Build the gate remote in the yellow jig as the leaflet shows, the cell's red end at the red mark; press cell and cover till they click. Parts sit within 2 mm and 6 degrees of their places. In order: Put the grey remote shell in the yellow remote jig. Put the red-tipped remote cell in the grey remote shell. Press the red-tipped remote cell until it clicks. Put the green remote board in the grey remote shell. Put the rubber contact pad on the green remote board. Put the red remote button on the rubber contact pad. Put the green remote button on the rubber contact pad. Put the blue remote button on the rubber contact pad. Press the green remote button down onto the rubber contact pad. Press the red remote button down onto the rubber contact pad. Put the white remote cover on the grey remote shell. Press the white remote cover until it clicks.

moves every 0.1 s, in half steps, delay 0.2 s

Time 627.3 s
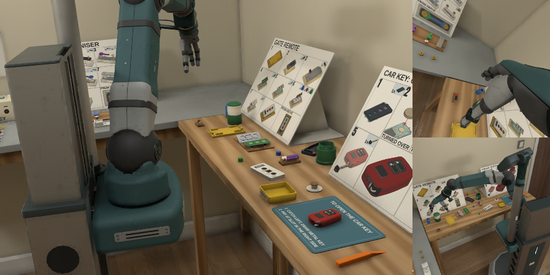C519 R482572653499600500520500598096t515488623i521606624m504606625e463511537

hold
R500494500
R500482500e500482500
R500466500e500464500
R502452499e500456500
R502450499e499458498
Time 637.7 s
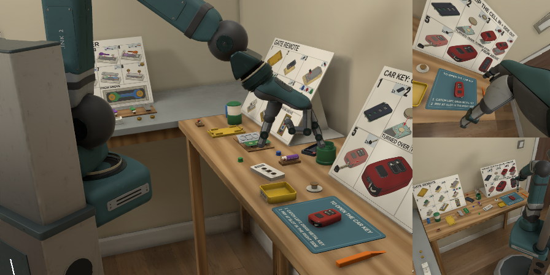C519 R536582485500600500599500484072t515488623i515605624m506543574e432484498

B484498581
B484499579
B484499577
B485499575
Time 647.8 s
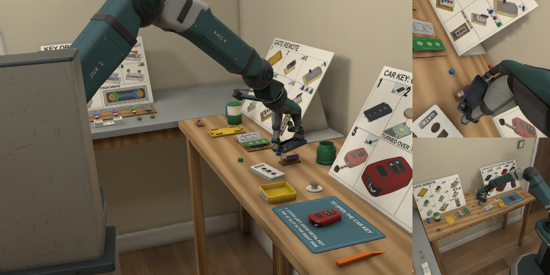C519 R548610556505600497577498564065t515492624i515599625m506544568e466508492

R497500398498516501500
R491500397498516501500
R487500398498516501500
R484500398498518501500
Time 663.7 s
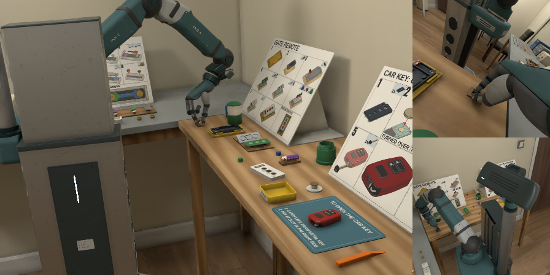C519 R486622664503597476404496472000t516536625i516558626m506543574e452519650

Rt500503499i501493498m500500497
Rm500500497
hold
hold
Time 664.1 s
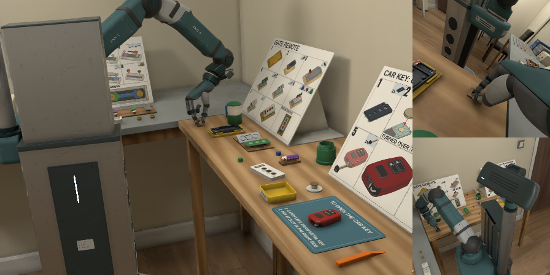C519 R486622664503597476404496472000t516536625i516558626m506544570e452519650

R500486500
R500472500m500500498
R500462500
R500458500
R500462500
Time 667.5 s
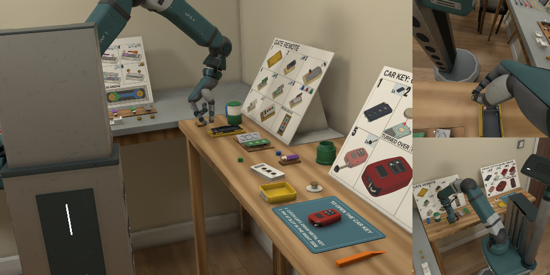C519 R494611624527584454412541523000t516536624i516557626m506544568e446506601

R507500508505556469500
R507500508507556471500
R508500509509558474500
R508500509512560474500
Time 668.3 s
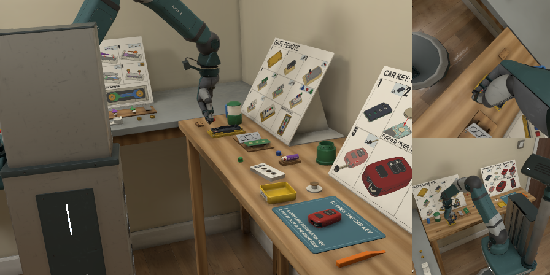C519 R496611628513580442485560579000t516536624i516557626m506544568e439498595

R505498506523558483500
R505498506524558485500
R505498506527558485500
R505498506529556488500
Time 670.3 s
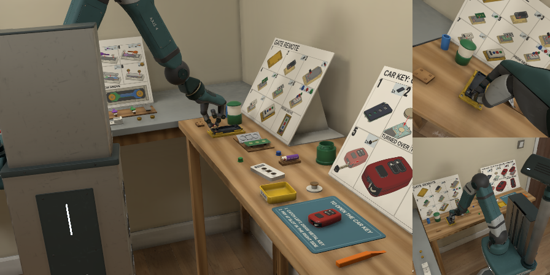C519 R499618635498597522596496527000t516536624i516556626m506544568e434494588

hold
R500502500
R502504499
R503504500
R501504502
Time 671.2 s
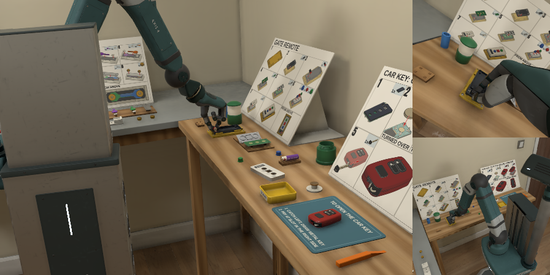C519 R499620635498597522596496527000t516536624i516556626m506544568e435494589

hold
R498502501
hold
R500502500
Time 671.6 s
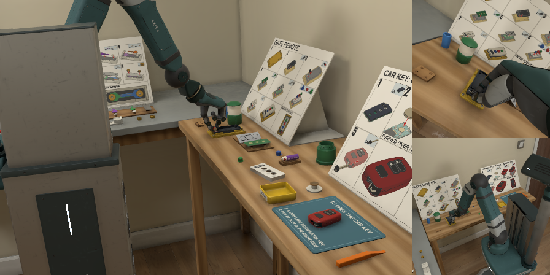C519 R498620636498598522596496528000t516536624i516556626m506544568e435494589

R502504499
hold
hold
R499502498
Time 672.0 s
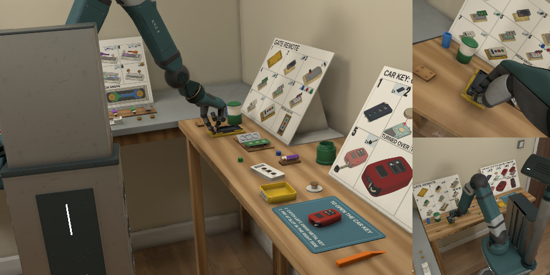C519 R498620636498597522596496528000t516536624i516556626m506544568e435495589

hold
hold
Rt499503499i500497499
Rt500501500i500499500
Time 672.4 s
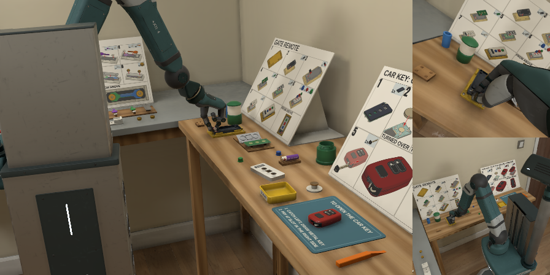C519 R498620636498597522596496528000t516536624i516556626m506544568e435495589

Rt500499500i500501500
Rt500496500i500503500
Rt500494500i500505500
R500500500500500500500t500495500
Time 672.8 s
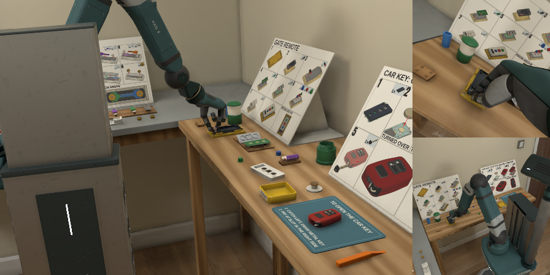C519 R498620636498597522596496528001t516535624i516558626m506544568e435495589

Rt500499500i499503500
Ri499502500m500500502
Rt500501500m500499503
R501494502m500500505
R502486499t499499500m500499503
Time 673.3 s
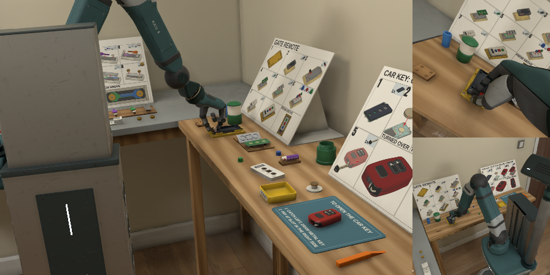C519 R498620635498598522596496528007t516531624i515563626m507543569e436495589

R500484494500502500500m500500502
R501486489m500501502
R502492493
hold
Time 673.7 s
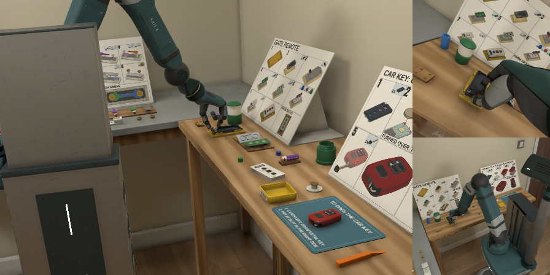C519 R498618635498597522596496527008t515531624i515563626m507543573e434494588

R502498499
Rt500505500i501493499
hold
Ri501493500
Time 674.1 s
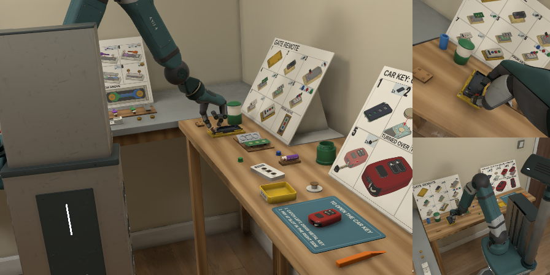C519 R499617634498598522596496527007t515531624i515562626m507544574e433493587

Rt500504500i501495500
Rt500504500i501496500
Rt500504500i501495499
Rt500504500i500496500
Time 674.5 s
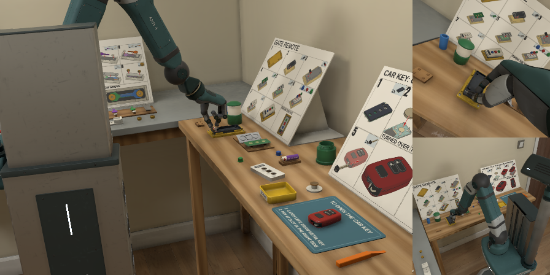C519 R499617634498598522596496527000t515537624i517554626m507544574e433493587

Rt500504500
Rt500505500
Rt500504499i501496499
Rt500505498i501494498m500500498
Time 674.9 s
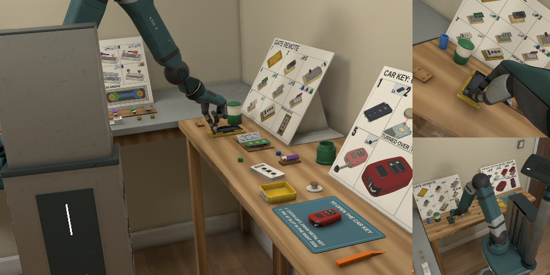C519 R499617634498598522596496527000t515539625i516552626m507544574e433493587

Rm500500497
hold
Rm500500497
R500504497m500500497
R502506496500502500500i501496499
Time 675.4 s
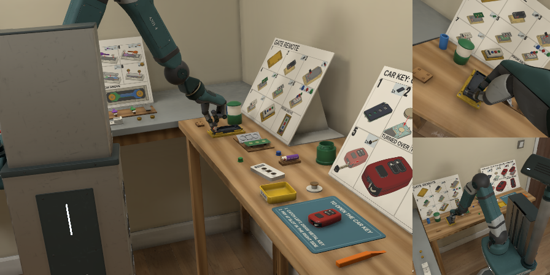C519 R499617634498598522596496527000t515540624i517551625m507544571e433493587

R502506499
R500508500t501506498i501494498
R500510500t501507498i501493498m500500498
R499512498t501508498i501493498
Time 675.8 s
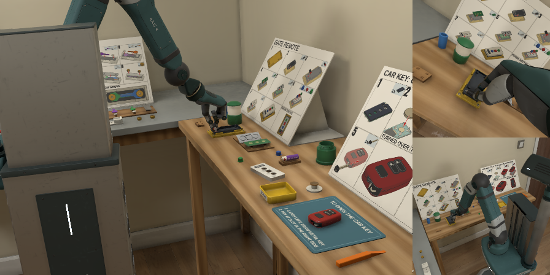C519 R499618634498597522596496526000t515540624i517551625m507544569e434494587

R499514498m500500497
R499516498
R499518498
R499520498m500500501
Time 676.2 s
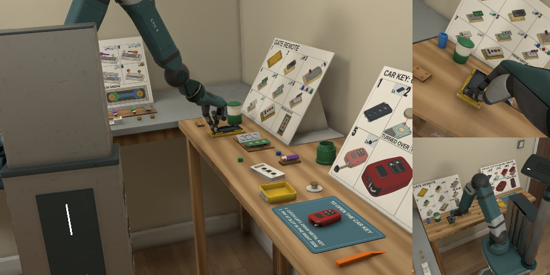C519 R499619634499597523596495526000t515540625i517550625m507544566e434494588

R499522498
hold
hold
R502520499
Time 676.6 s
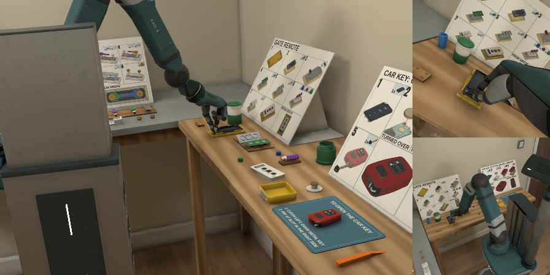C519 R499619634499597523596495526000t516539625i517550625m507544567e435494588

R506520500
R508520501
R508520501
R502520499
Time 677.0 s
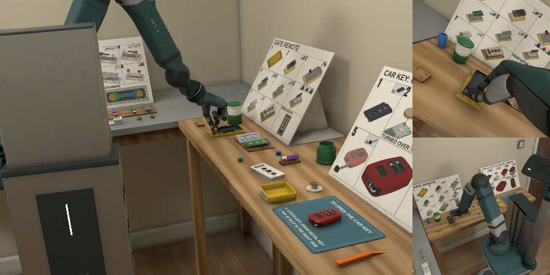C519 R500619634499597523596495526000t516538625i518549625m507544567e435494588

R496520498
R490520495
R488520495
R488520495
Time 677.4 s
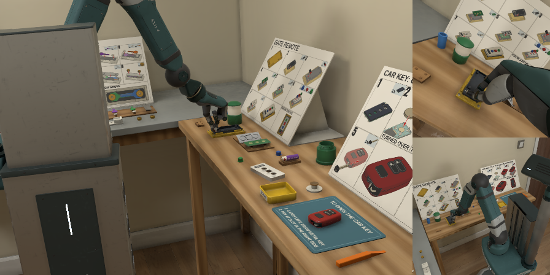C519 R499619634499597523596495526000t516540625i517549625m507544567e435494588

R488520495
R492522497
R497522497
R500522497
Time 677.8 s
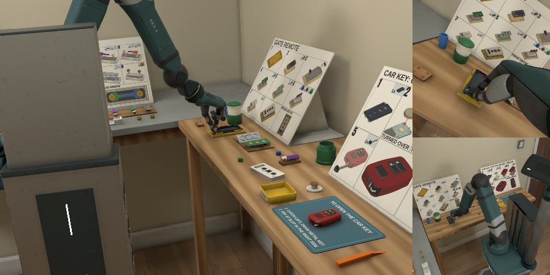C519 R499619634499597523596494526000t515541624i517552626m507544567e434494588

R502524499
hold
hold
hold
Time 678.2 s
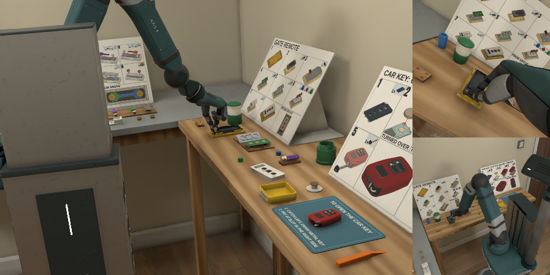C519 R499619634499597523596495526000t516539625i517550625m507544567e435494588

hold
hold
hold
hold
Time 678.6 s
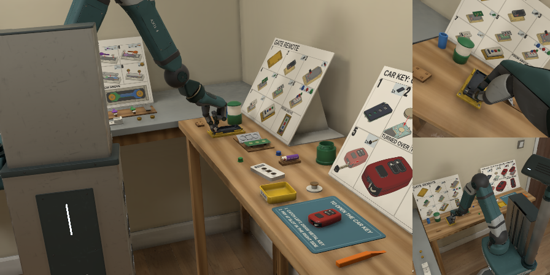C519 R499619634499597523596495526000t516539625i517550625m507544567e435494588

hold
hold
hold
hold
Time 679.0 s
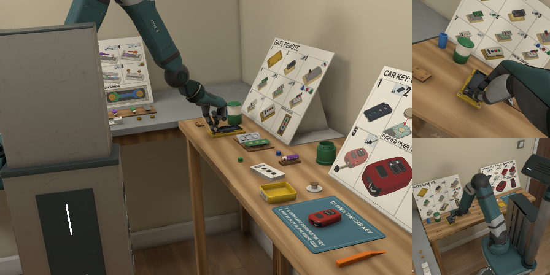C519 R499619634499597523596495526000t516539625i517550625m507544567e435494588

R497518497
R499512496
R497506497
R499502498
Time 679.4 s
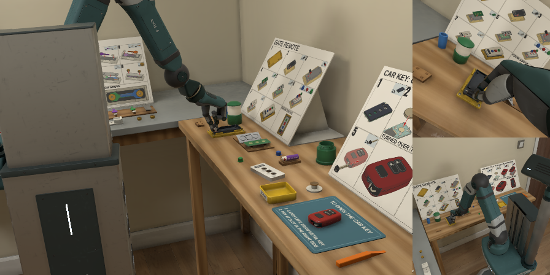C519 R499619634499597523596495526000t516539625i517550625m507544567e434494588

R499498498
R499496498
R500496494
R502498493500502500500t501509497i501492497
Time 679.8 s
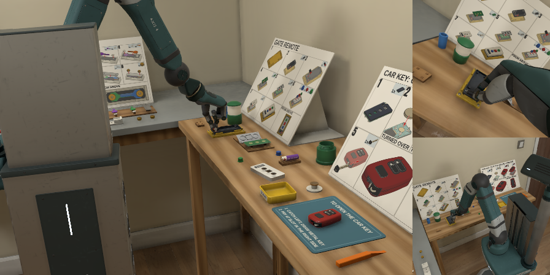C519 R499618633498597522596496526000t515540625i517550625m507544567e433493587

R502502496t501510497i501491497m500500499
R502506499t501511496i501490496m500500498
R500510500t501508497i501493497
R499512498m500500499
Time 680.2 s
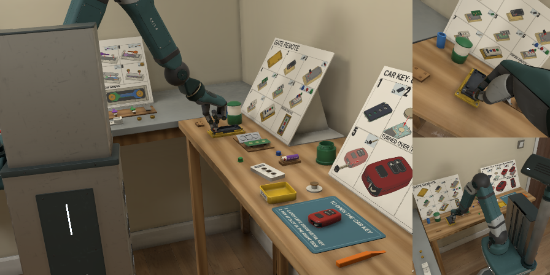C519 R499618633498597522597496525000t515540625i517550625m507544566e433493587

R499516498m500500501
R499520498t501508498
R497524500i501493498
R497526500m500500501
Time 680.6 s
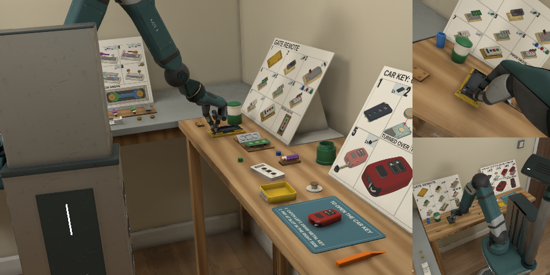C519 R500618633499597523597495525000t515540624i517550625m507544566e434494587

R501528502
R505530503
R508530503
R510530505
